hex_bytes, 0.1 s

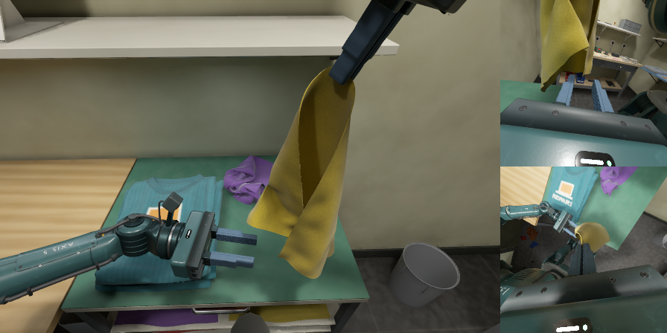R 101 88 265, -33 93 16, 74 15 66, 2. L -2 391 236, 99 3 -13, -13 0 -99, 33. Base. Head 0 40. Camera 1394, 0 64 77, 100 0 0

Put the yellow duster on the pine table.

800800800800800800FFF7FB806878800800800B32800800800800800
